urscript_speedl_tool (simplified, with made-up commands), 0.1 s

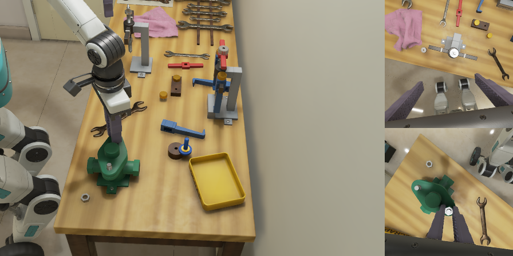R -140 761 675, 0 100 0, -47 0 88, 18. L -216 626 1076, 0 100 0, 37 0 -93, 128. Base. Camera 863, 5 73 68, 100 -7 0

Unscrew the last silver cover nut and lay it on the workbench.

right: speedl(in_tool([0.000, 0.000, 0.000, 0.00, -0.01, -2.09]), a=5)
right: rq_move(255)
left: speedl(in_tool([0.000, 0.000, 0.000, 0.00, 0.00, 0.00]), a=5)
left: rq_move(0)
set_base([0.000, 0.000, 0.00])
